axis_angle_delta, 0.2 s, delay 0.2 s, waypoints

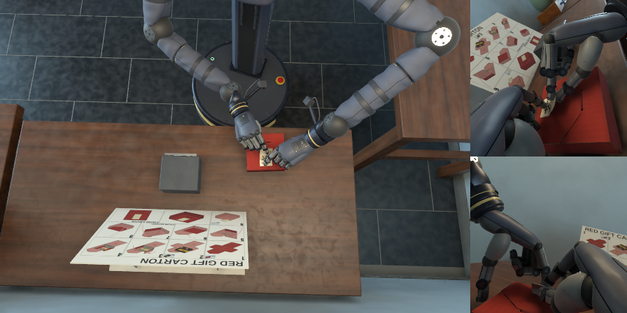R 487 238 65, 46 70 -55, 61 20 77, 0, tips 15 39 124, 17 51 125, 6 44 65, -10 42 57, -22 41 52. L 487 288 40, 17 -16 -97, -70 68 -23, 60, tips 15 3 124, 14 -99 125, 7 -44 74, -10 -40 66, -22 -39 60. Camera 777 234 1075, -23 -8 -97, -33 94 0

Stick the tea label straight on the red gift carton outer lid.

right position: 0.0 0.0 0.0; rotation: 0.30 0.87 0.38 0.1; thumb: 0.3 1.1 -0.4; index: 0.1 -1.1 -0.4; middle: 0.0 0.1 -0.2; ring: 0.0 0.0 -0.1; little: 0.0 0.1 -0.1
left position: -0.2 0.2 -1.4; rotation: 0.56 0.82 -0.12 1.3; gripper: 5.7; thumb: 0.0 0.0 0.0; index: 0.1 0.5 0.1; middle: 0.0 0.1 -0.2; ring: 0.0 0.0 0.0; little: 0.0 0.0 -0.1
